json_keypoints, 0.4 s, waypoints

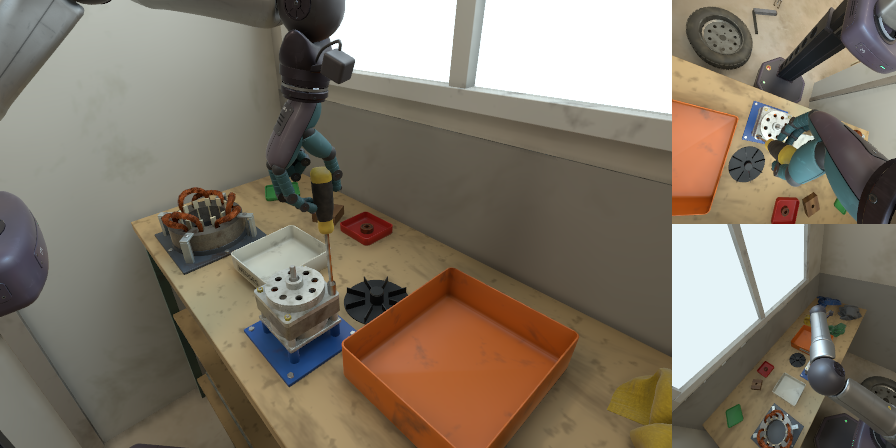R 504 -247 1118, 46 -9 -88, -83 31 -46, 30, tips 14 26 124, 24 71 125, 6 70 125, -10 43 56, -22 42 51. Base. Camera 221 -652 1360, 51 69 -51, 78 -62 -5
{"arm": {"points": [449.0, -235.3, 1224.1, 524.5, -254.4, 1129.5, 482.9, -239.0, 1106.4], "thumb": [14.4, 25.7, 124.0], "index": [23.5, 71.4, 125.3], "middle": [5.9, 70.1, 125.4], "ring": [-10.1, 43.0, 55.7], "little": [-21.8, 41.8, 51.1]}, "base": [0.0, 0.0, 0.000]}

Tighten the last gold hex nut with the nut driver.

{"arm": {"points": [448.5, -235.7, 1224.0, 527.7, -255.9, 1131.7, 480.5, -238.4, 1104.9], "thumb": [14.2, 21.1, 124.2], "index": [23.9, 76.0, 125.5], "middle": [5.9, 74.5, 125.3], "ring": [-10.2, 43.3, 55.5], "little": [-21.4, 41.7, 51.3]}}
